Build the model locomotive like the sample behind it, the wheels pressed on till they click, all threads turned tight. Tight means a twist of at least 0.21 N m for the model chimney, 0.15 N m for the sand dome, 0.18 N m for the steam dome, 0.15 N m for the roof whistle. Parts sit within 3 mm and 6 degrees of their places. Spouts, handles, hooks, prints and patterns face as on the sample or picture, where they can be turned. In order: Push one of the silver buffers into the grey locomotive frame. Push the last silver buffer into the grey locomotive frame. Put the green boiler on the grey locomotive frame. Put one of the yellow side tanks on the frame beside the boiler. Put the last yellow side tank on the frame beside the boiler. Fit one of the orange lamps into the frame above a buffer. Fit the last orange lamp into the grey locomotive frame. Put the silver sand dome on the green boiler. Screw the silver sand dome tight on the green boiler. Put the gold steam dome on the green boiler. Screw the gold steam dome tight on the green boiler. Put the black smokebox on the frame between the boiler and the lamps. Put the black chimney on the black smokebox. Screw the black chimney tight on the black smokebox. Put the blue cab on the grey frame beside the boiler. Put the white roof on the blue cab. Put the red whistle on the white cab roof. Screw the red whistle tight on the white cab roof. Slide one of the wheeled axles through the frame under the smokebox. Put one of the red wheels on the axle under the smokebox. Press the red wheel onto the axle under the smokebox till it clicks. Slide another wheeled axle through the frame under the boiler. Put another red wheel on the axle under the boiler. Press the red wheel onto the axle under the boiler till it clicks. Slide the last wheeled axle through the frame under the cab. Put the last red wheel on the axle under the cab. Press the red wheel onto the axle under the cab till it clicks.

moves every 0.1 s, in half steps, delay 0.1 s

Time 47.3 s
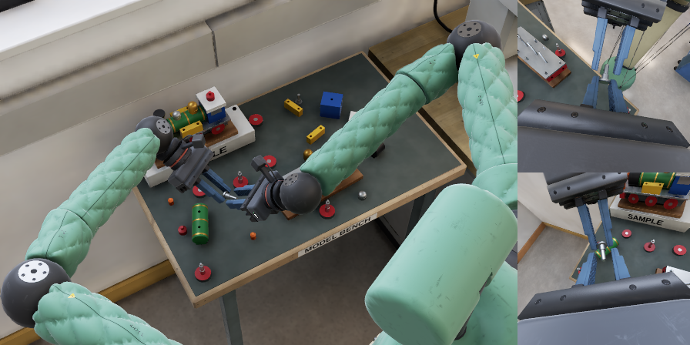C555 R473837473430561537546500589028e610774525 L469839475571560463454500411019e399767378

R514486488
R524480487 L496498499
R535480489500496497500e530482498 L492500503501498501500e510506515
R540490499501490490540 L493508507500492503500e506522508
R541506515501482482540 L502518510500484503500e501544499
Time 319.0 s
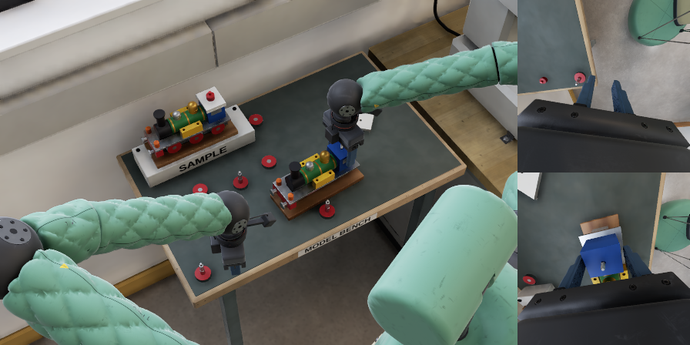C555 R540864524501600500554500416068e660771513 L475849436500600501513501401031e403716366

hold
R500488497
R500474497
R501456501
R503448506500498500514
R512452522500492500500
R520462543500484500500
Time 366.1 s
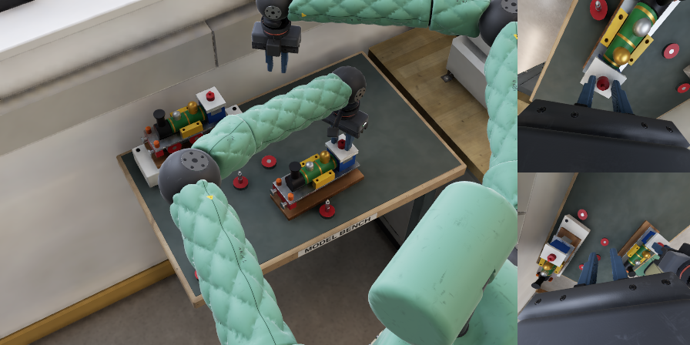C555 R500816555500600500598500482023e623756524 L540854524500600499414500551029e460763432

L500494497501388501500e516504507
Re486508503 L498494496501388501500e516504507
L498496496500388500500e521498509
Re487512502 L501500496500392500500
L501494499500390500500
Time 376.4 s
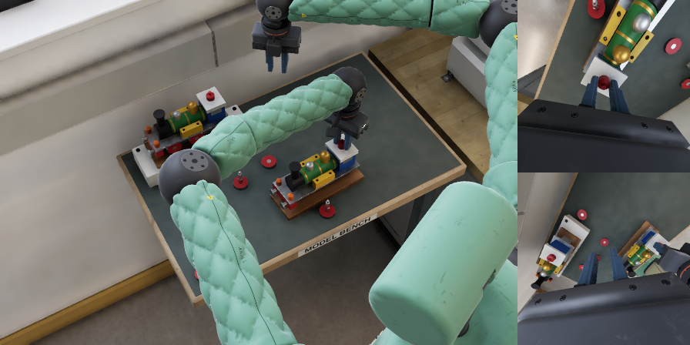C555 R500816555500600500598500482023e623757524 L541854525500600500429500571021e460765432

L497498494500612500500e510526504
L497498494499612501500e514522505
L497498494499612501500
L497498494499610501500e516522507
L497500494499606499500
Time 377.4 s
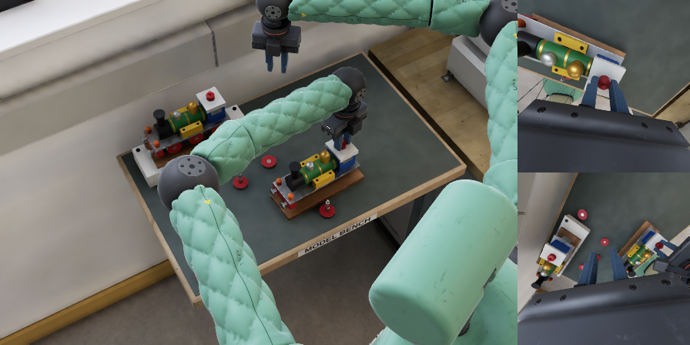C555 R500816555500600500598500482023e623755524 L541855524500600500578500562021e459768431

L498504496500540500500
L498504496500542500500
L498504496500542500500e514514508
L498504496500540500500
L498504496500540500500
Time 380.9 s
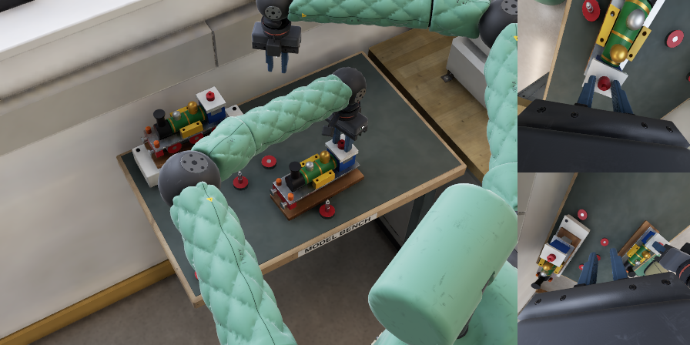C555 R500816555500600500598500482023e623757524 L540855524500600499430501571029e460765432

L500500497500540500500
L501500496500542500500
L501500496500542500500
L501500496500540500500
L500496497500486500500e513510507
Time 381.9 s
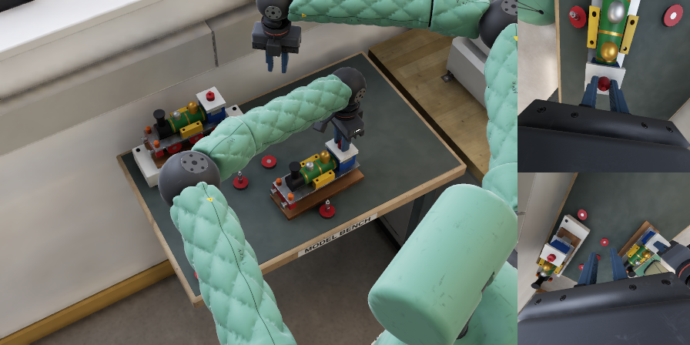C555 R500816555500600500598500482023e623757524 L540855524500600499452501587021e460765432

L500500497500528500500
L500500497500538500500
L500502497500536500500
L501502496500524500500
hold
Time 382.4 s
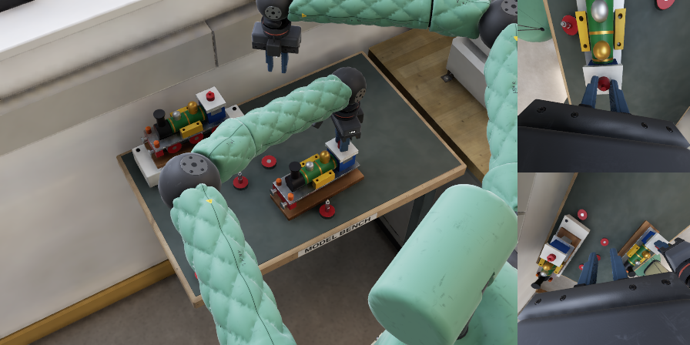C555 R500816555500600500598500482023e623757524 L540855524500600499473501596021e460766432

hold
L500500497
L500496497
hold
L500496497500502500512
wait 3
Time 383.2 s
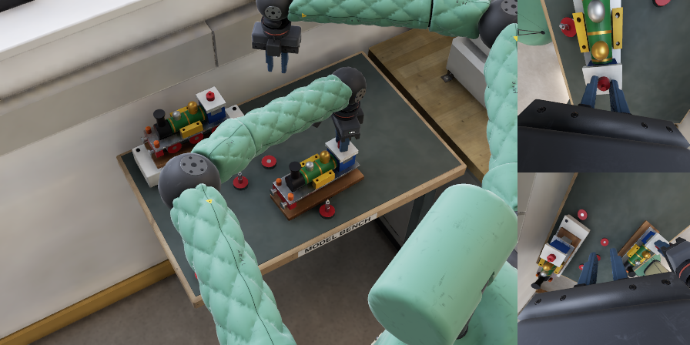C555 R500816555500600500598500482023e623757524 L540855524500600499476501597032e460767431

L501494496
L500482494
L498470496e507498504
L493462493e503488500
L486460486
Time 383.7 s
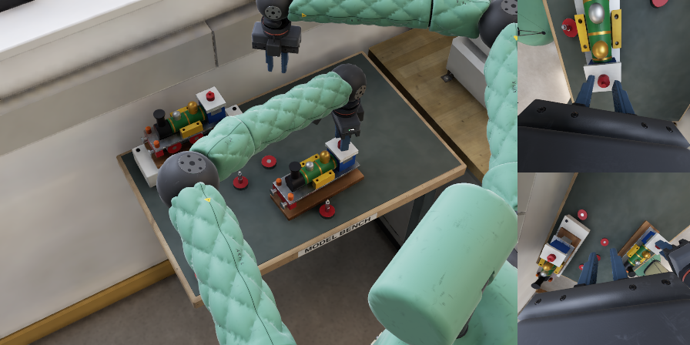C555 R500816555500600500598500482023e623757524 L540851524500600499476501597033e459765431

L467474471
L447486460
L424496447e435498466
R500496494500500500504 L409496436e420498454
R505494486503500500500 L405498432e417502448
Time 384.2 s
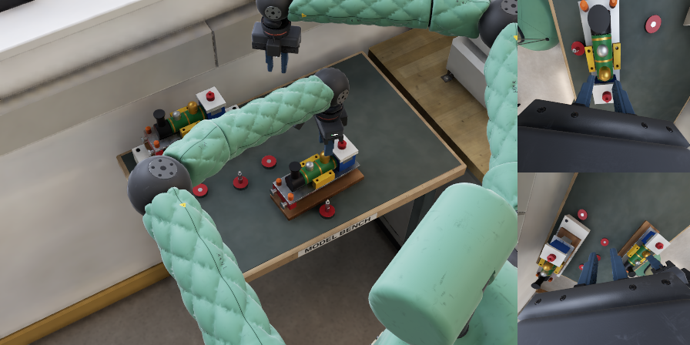C555 R500816555500600500598500482023e623757524 L527847515500600500476500597033e447760425

R513490471504502498500 L403500430e418502444
R524486448507504498500 L406500430500500500500e422502443
R536482427510506496500 L406498430e425504440
R543480411513508495500 L405496432e428502437
R546486403514508494500 L405500432e430500431
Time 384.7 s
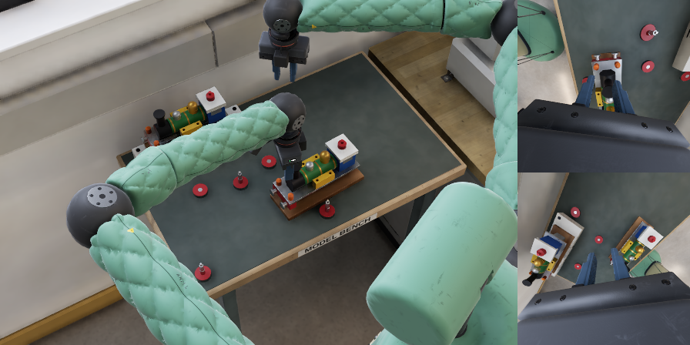C555 R506814544502600506598500478027e630755523 L503847498500600500476500597033e424756408

R548488397514508494500 L401500430e430500425
R547496396514508494500 L403500430e436508428
R544502401514510494500 L405494435e439502425
R543522406514510494500 L405500432e444504425
R540548417514510494500 L405504432e447506422
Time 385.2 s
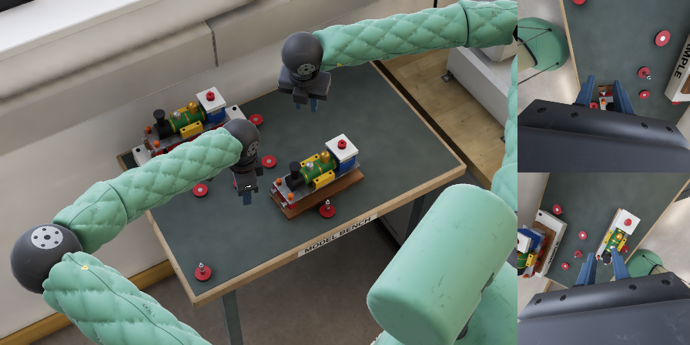C555 R518814518507598520596499470027e639753520 L477848480500600500476500597033e405754386

R535566431515510493500 L404498433500500500500e450506419
R527584446515510493500 L412498439e456506422
R522598457514508494500 L419500443e464504430
R516602468514508494500 L441498458
R516602471514508494500 L464498471
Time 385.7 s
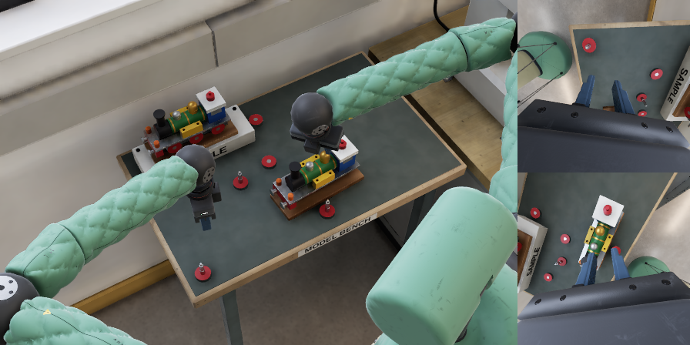C555 R526834504514594532593499462027e638760521 L455848464500600500476500597033e392753363

R516604471514508494500e452542513 L480498484
R516602471513508495500 L490498490
R513594471513508495500 L496496493
R512582473511508497500 L498496496
R508558480508504497500
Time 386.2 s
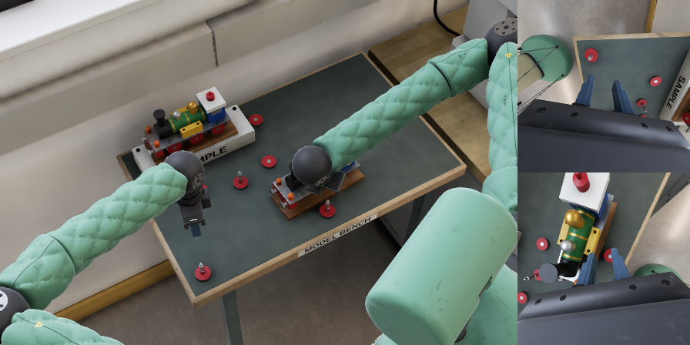C555 R530861497521589541590500455027e628771523 L451848461500600500476500597033e390753357

R507536487506502497500e472518504
R503518491
R501510493
hold
hold
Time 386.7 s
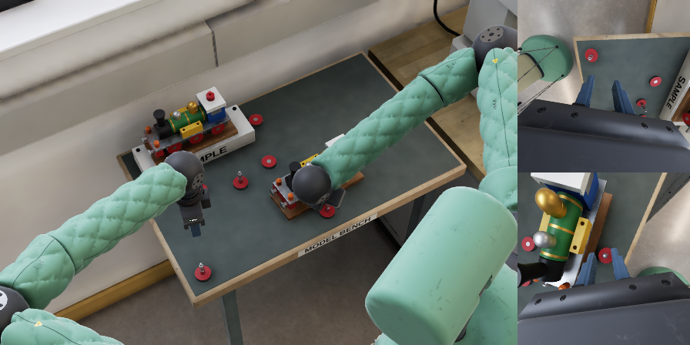C555 R531869495523587544589500454027e623776524 L451849461500600500476500597033e390753357

hold
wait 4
R500506500503502500500
R501516501
R501530501
R501540499
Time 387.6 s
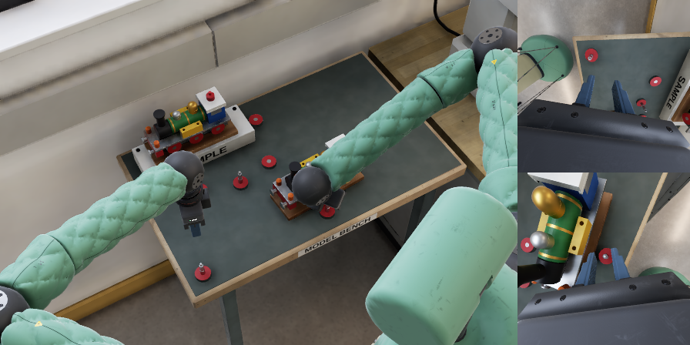C555 R531871496523586545588500453027e623778524 L451848461500600500476500597033e390753357

R501538499
R500528497
R498518496
R498510496e484504502
R500502497
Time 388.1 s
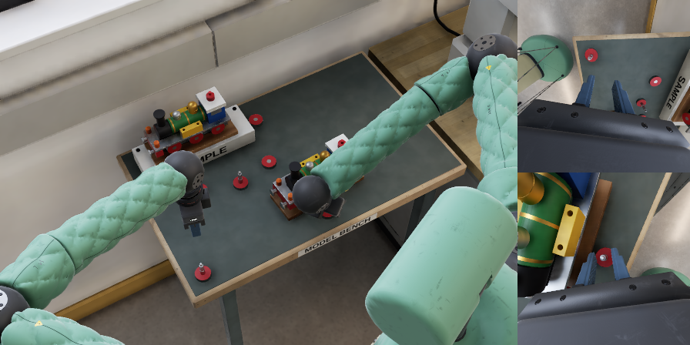C555 R531880496523586545588500453027e621782524 L451848461500600500476500597033e390753357

hold
hold
R501498499500500500473
hold
R500496497
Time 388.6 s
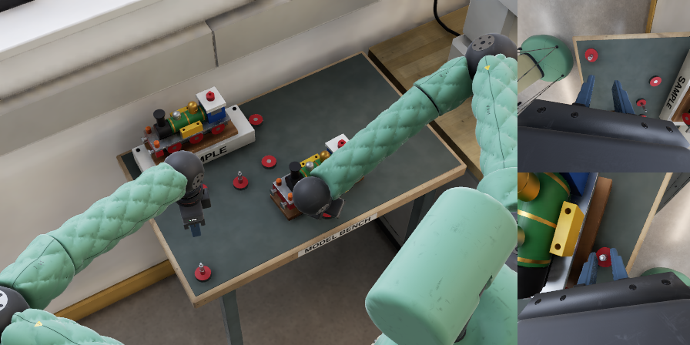C555 R531881496523586545588500453013e621782524 L451848461500600500476500597033e390753357

hold
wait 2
R500484497 L510496501506508503522
R500470497499500501500 L523494505509518505500
R501458499487500507500 L534494508513528510500
R503452497476500513500 L540494510514534511500
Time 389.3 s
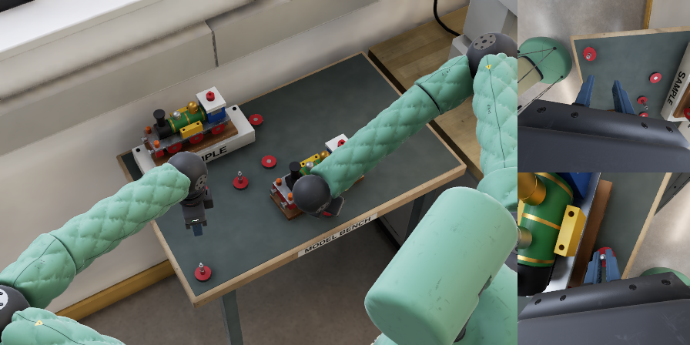C555 R531878496523587544588500453009e622781524 L453848462498600503482497598043e390753358

R503452500469500518500e570472487 L543492513516534512500e515494531
R501458499465500519500e570476484 L543492513516534512500e516492532
R501464499465500519500e566482483 L540492513514534511500
R500464500465500519500 L538496512514536511500
R500464500465500519500 L538494512514536511500
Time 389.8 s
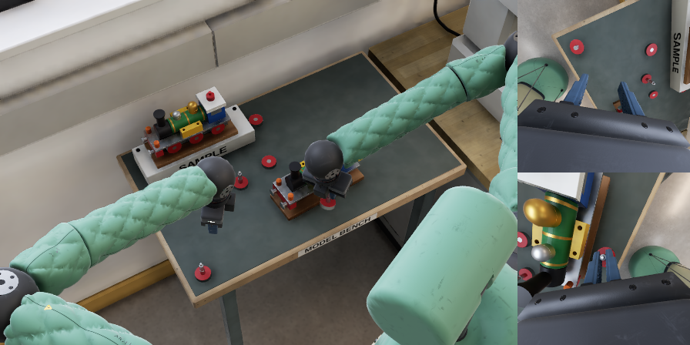C555 R532868496510598519588500453009e641775520 L463847466491598517513484598055e393750364

R500464500465500519500 L541494512514534511500
R501462499465500519500 L543492513516534512500
R503460497465500519500 L544492512517534511500
R501460499467500518500 L544492512516534509500
R501460499465500519500 L544492512514534511500e513496527
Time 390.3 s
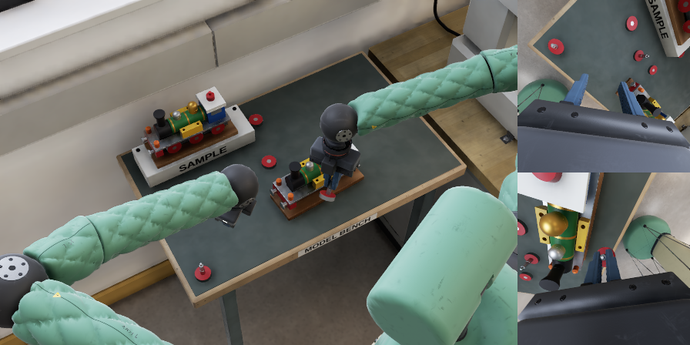C555 R532859497493599488588500453009e658773514 L474846470488593534545475586055e396749370

R501460499465500519500 L543492513514534511500e515494528
R500458500465500519500 L544492512516536512500
R501460499465500519500 L546494510516536512500
R501458499465500519500 L544490512516534509500
R503456500465500519500 L544490512516534509500
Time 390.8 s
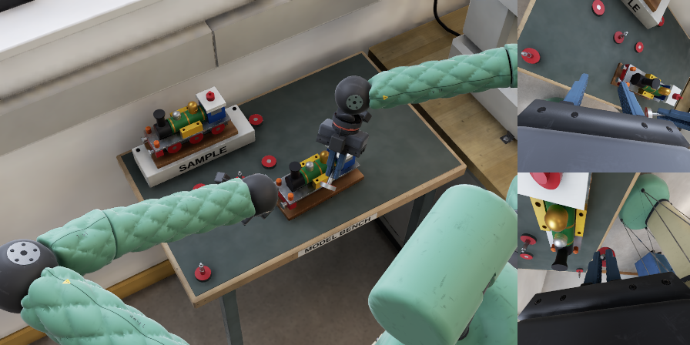C555 R533849497478588458588500453009e668772510 L486845474492587549572471564055e399747375

R501456499467500518500 L544490512516534512500
R503458497467500518500 L546492510516534512500
R503460500471500516500 L546492510514534511500
R503470500478500512500 L546492510514536511500
R501480499486500509500 L546490510516536509500
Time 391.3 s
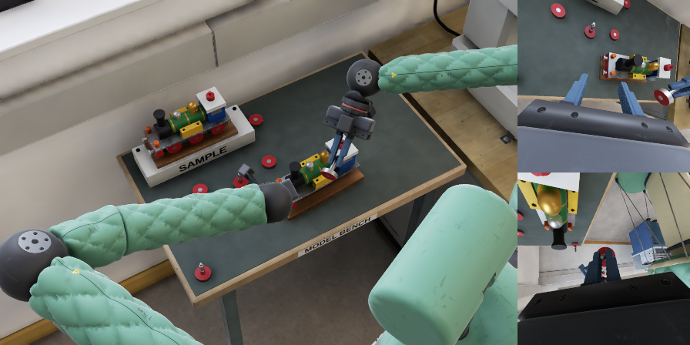C555 R533839498465567434588500453009e673773507 L497843478500579561590473534055e402747380

R500488497 L546492510516534509500
L547492509517534511500
L548490510516536512500
L547490509514534511500
L547492509514534511500
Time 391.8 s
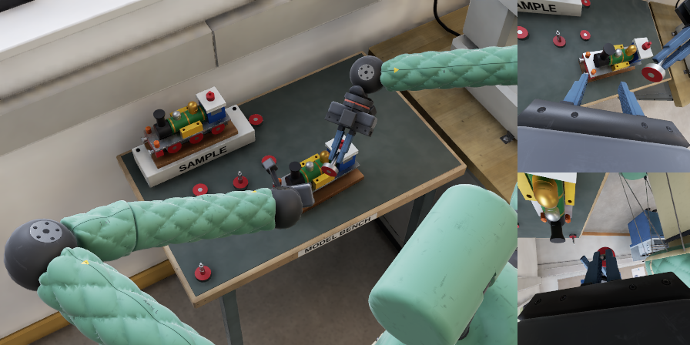C555 R533837498463561430588501453009e674773506 L509842482514571569598481501055e405747385

L545494507514534511500
L547492509516536512500
L545490507516534509500
L544490506514532508500
L535492503512526508500
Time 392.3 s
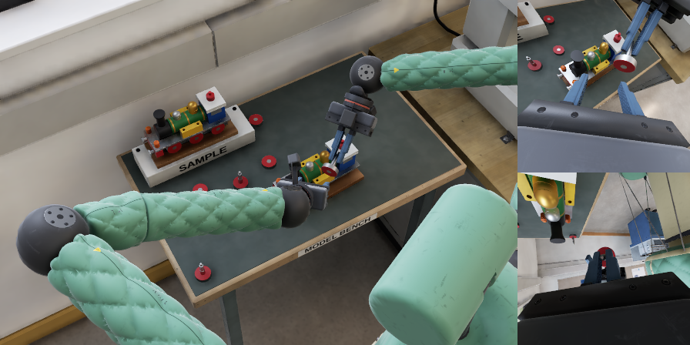C555 R534837498463561430588501453009e674773506 L522840485529564571595493468055e409745390

L526494502509520505500
L516496501506512503500
hold
L501498496
hold
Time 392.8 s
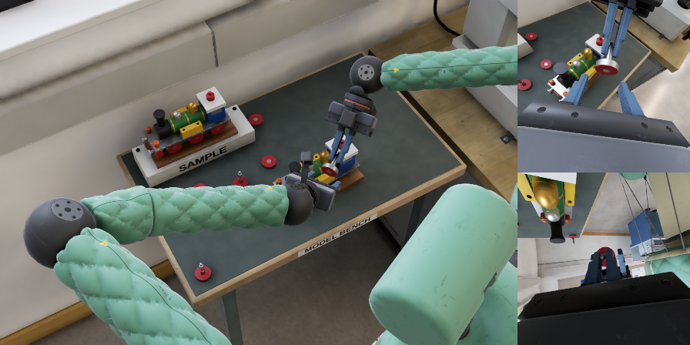C555 R534837498463561430588501453009e674773506 L527839487537561571589500454055e412745393

hold
R500496497
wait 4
L504496504501502501500
L509494514
L512492520
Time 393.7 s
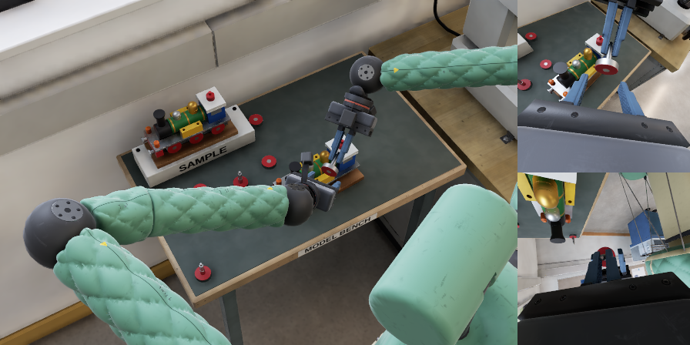C555 R533837498463561430588501453009e674773506 L528839487537560571589500454055e412745393

L513492518
L509494514
L506496508
hold
hold
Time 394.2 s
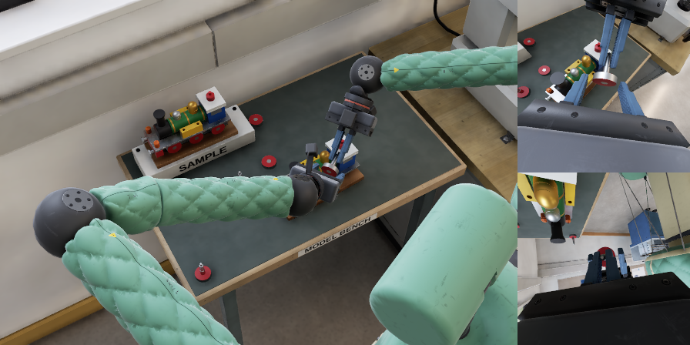C555 R534837498463561430588501453009e674773506 L530839492537561571589500454055e415743397

L501496496500500500460
L501496496500500500460
L500498497500500500460
L500498497500500500490
L500498497500500500490
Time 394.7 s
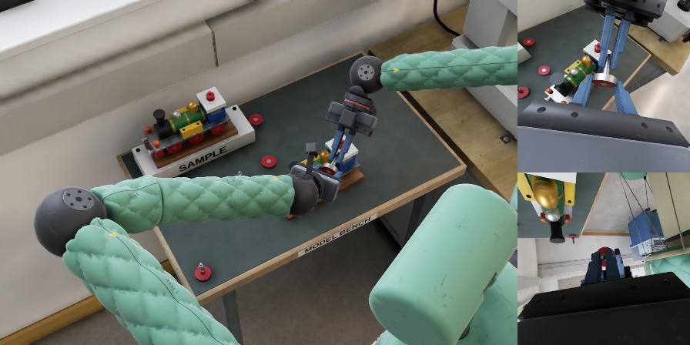C555 R534837498463561430588500453009e674773506 L530839492537561571589500454039e416743397

L500496497501500501490
hold
hold
L501498496
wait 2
L498496496500502500500
hold
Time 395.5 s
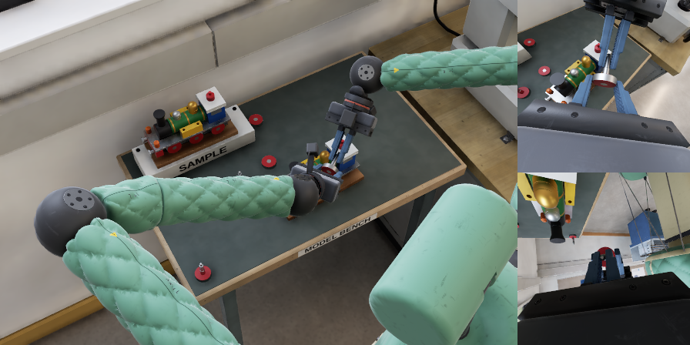C555 R534837498463562430588501453009e674773506 L530839492536560571589501454039e416743397

hold
R500496497500500500521 L501498496
hold
R500496497
hold
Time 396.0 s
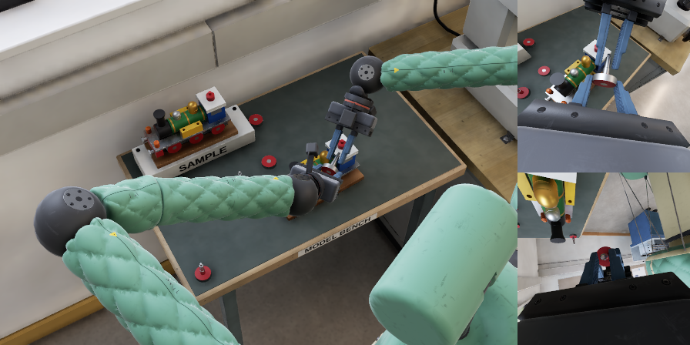C555 R533837498462561431588501453029e674773506 L530839492537561570588501453039e416743397

R501496499
R504490504
R509482514 L498496496
R508472527 L495500487500498500500
R499466535501502499523 L491506480500494500500
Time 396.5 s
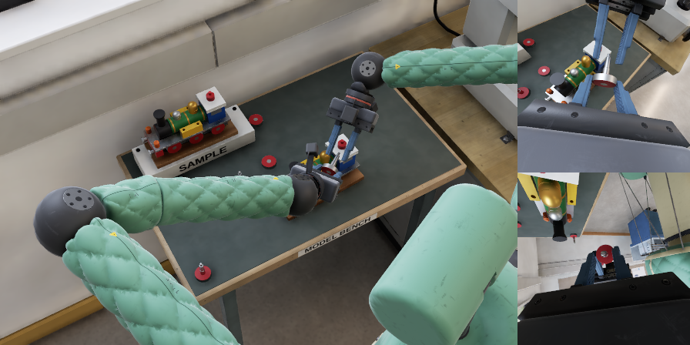C555 R534835501462561430588501453030e674773506 L530839492537561570588501453039e416743397

R476468540503504497500 L491520480499484499500
R450474544503506497500 L493534485497474500500
R426482549504508496500e427500541 L494544489497466500500
R414488556506512494500e412496546 L497548492496464499500
R408494559507512496500 L500550492494462500500
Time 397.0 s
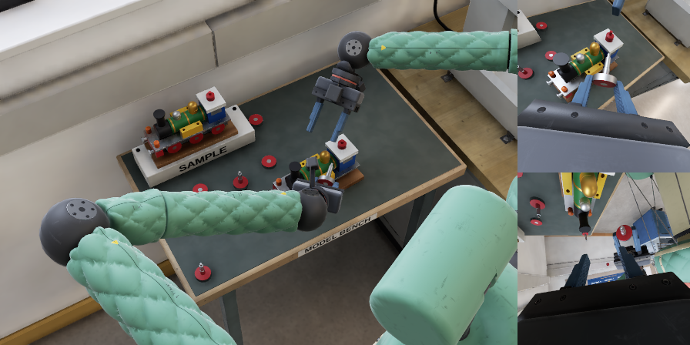C555 R523829513461564434586499449053e666772510 L528847488522562575596499472039e415752398

R411504556507512496500 L498548490494462500500
R423524549507514496500 L500548489496462502500
R436542538507514496500 L498548490497462500500
R453566530507512496500 L500548489496460502500
R462588522507512496500 L497550489494460500500
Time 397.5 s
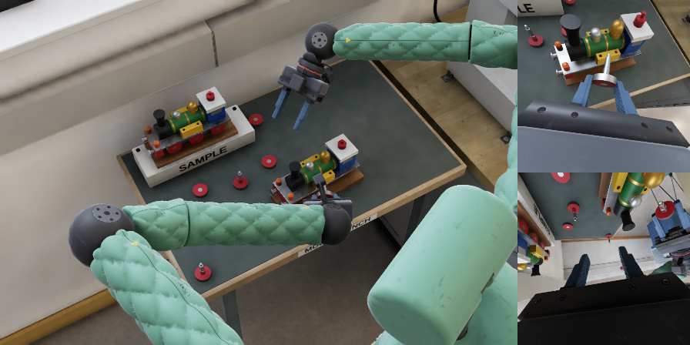C555 R503835526457569442579499439053e647773519 L528861487497566575600499505039e422769406

R472604518507512496500e449534513 L498550487494462500500
R475608515507514496500e451534511 L498552487496462499500
R478604515507514496500 L498548487497462500500
R479606513507512496500 L497548489496462502500
R479596510507510496500 L493540499496466502500
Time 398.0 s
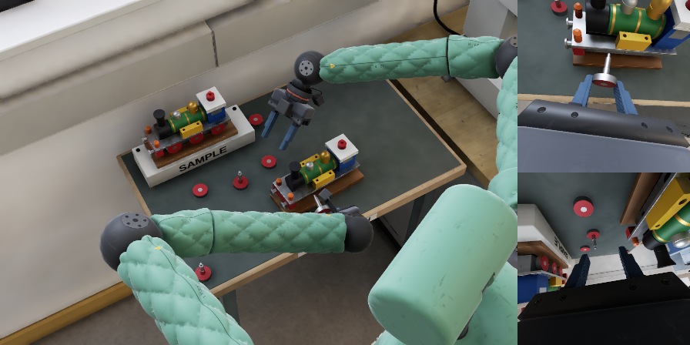C555 R496862531454574450572499431053e637780521 L527875485472569567592499539039e431786412

R482582510506510497500 L489532509497474500500
R486560506506508497500 L485518519499484499500
R493536504503506497500 L484504520
R494516500 L488498516
R497508500 L492496509
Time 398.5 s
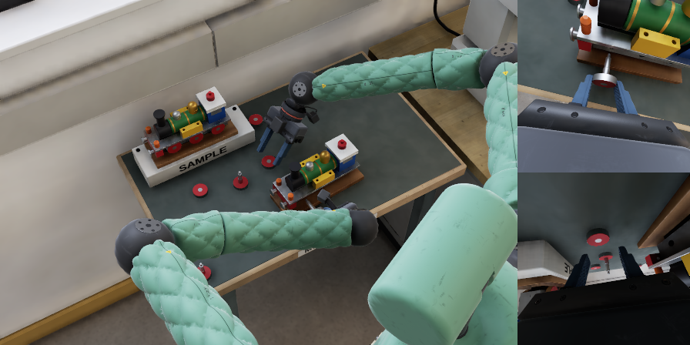C555 R492880534453576456568499426053e630787522 L524881489462571560584500554039e436795414

hold
hold
hold
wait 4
R499506499503500500500
R499514501
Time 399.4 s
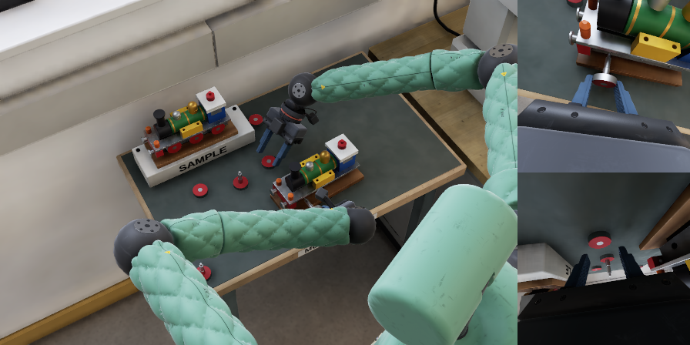C555 R492881534453576456568499426053e629788522 L523881490462571560584500554039e435794414

R499520499
R500520497
R500516497
R500508497
R500500497
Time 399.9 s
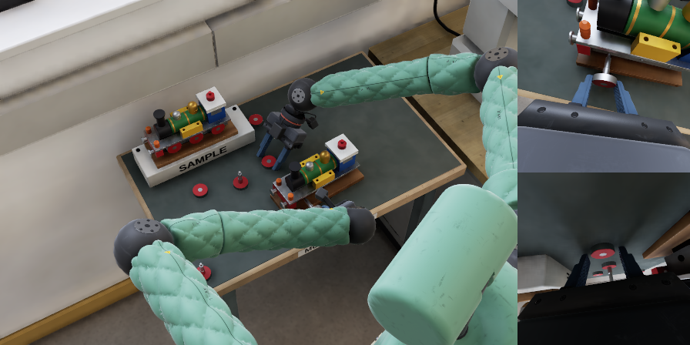C555 R491886535453577457568500426053e627790522 L523881490462571560584500554039e435794414

hold
R500496497500502500460
R500496497500502500460
R500496497500500500460
R500496497500500500460
R500496497500500500490
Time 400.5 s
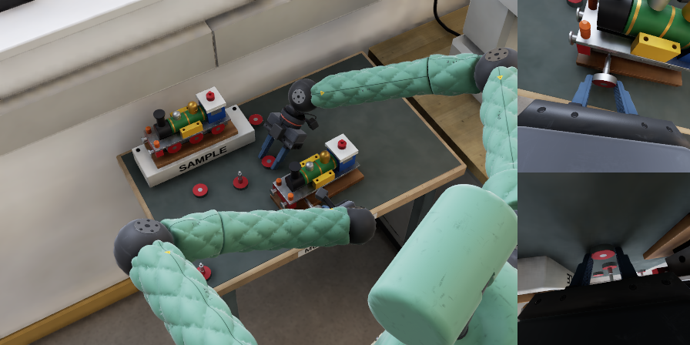C555 R491887535452577457567500426040e627791522 L523881490462571560584500554039e435794414

R500496497500500500490
R500496497503500500490
hold
R500496497500500500500
hold
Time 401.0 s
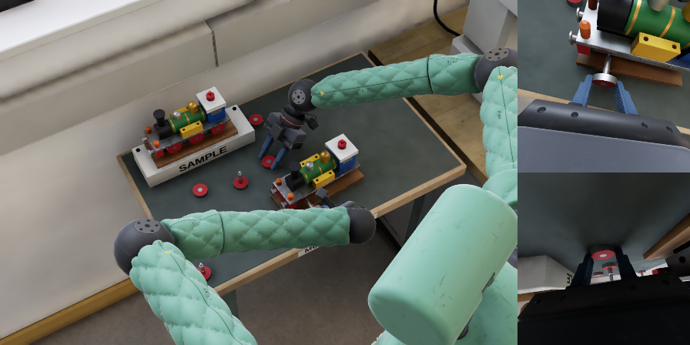C555 R491887535452577458567501426040e627790522 L523881490462571560584500554039e435794414

hold
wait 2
R500484497
R500470497
R500458497
R500454497e490488504
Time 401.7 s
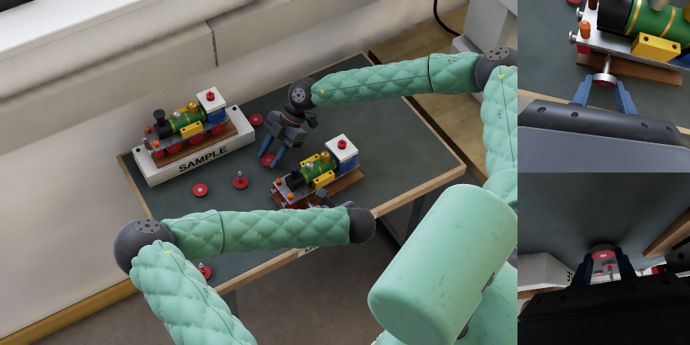C555 R491884535452577457567500426040e628790522 L523881490462571560584500554039e435794414

R500462497e492490503
R500476497503494503500e490500502
R501490496520466516500e490518499
R500494497539438534500e491528497
R500496497548424543500
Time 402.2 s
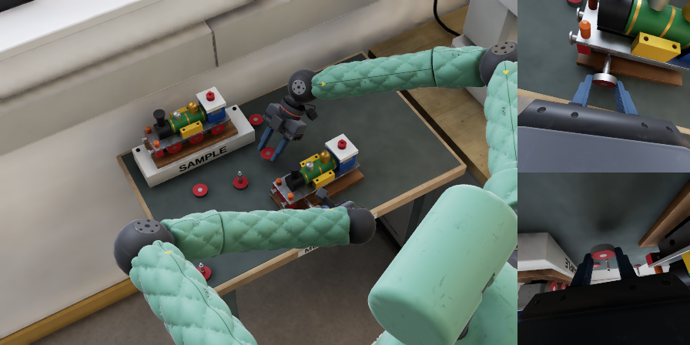C555 R491877535453577457574507433040e629787522 L523881490462571560584500554039e435795414

R500496497551420545500
R500496497551418545500
R500496497552420544500
R500496497549422544500
R500496497551420545500e489524497
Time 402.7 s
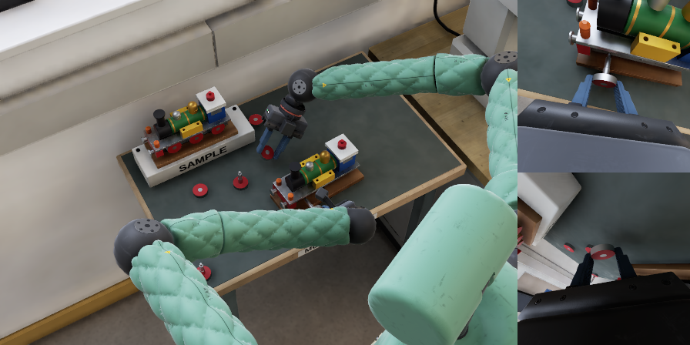C555 R491877535453577457583555508040e631793520 L523881490462571560584500554039e435794414

R500496497551420545500
R500494497552422544500
R501496496552420544500
R501496496551418545500
R500496497549418544500
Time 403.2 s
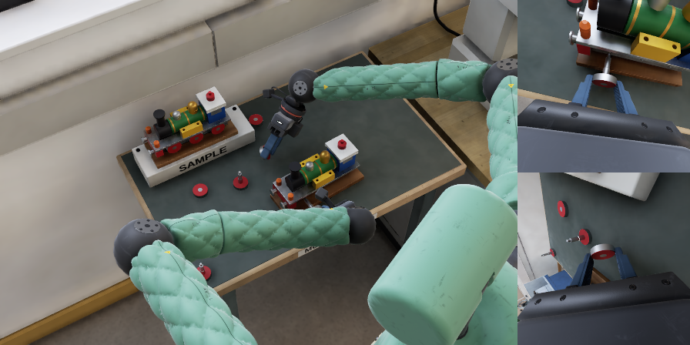C555 R491877535452577458525558577040e633798519 L523881490462571560584500554039e435794414

R498496496546424541500
R501498490529440530500
R505498486509458517500
R508498483499464510500e468516502
R509496481497462509500
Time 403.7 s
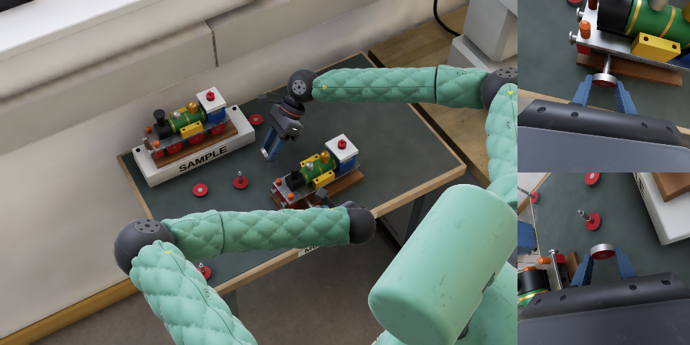C555 R492878534455575452460531586040e632803518 L523881490462571560584500554039e435794414

R509496479497462509500
R509498479497462509500
R511500480496460510500
R511498480496460510500
R511498480497462509500
